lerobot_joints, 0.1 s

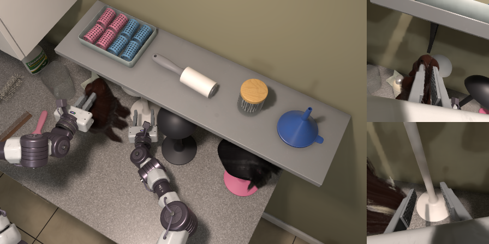R joints 90 -3 -115 65 0 -34 111, 758 198 120, 83 52 -21, 53 -85 0, 56. L joints 139 48 -108 121 -72 -39 164, 628 286 394, 97 14 -21, 14 -99 0, 14. Torso joints 697. Camera 242 -297 1473, 37 22 -90, 50 -87 -1
{"right_j1.pos": 90.5, "right_j2.pos": -3.0, "right_j3.pos": -114.8, "right_j4.pos": 65.1, "right_j5.pos": 0.4, "right_j6.pos": -33.8, "right_j7.pos": 111.3, "right_grip.pos": 54, "left_j1.pos": 139.2, "left_j2.pos": 48.2, "left_j3.pos": -108.2, "left_j4.pos": 120.6, "left_j5.pos": -72.5, "left_j6.pos": -39.1, "left_j7.pos": 164.0, "left_grip.pos": 13, "t1.pos": 696.6}

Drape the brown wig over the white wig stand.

{"right_j1.pos": 90.5, "right_j2.pos": -2.9, "right_j3.pos": -114.8, "right_j4.pos": 65.2, "right_j5.pos": 0.4, "right_j6.pos": -33.9, "right_j7.pos": 111.3, "right_grip.pos": 54, "left_j1.pos": 139.2, "left_j2.pos": 48.1, "left_j3.pos": -108.2, "left_j4.pos": 120.7, "left_j5.pos": -72.7, "left_j6.pos": -39.4, "left_j7.pos": 164.5, "left_grip.pos": 8, "t1.pos": 696.7}
